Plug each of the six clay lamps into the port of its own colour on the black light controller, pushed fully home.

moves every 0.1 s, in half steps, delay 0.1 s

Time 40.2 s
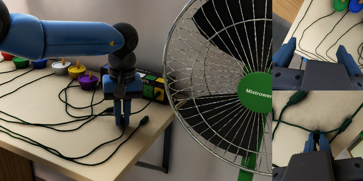C528 R492623437500600501599500514012e434542387 L377574512500600500600500491094e344527440

R511468524500518500500
R516480533500528500500
R518492538502534499500
R519496540502534499500
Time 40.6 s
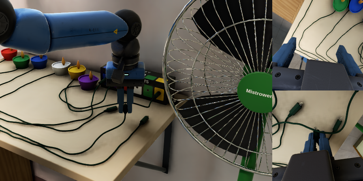C528 R495618444500600501600500494012e438541391 L377574512500600500600500491094e344527440

R521496539502534499500
R521496541502534499500
R519496542503534501500
R519498540503534501500
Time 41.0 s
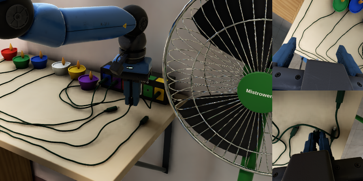C528 R500618453501600502595500468012e444540398 L377574512500600500600500491094e344527440

R519502540502530499500
R521506541502524499500
R520510537500514500500
R517514530500506500500
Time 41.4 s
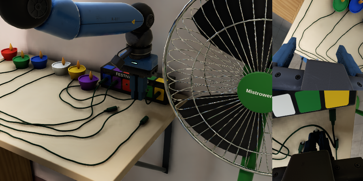C528 R504619462501600503587500451012e451537405 L377574512500600500600500491094e344527440

R511512519
R503504509
hold
hold
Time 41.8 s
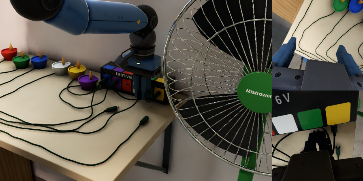C528 R506621465501600503587500450012e453536408 L378574512500600500600500491094e344527440

hold
R505500507
R509500514
R510498516
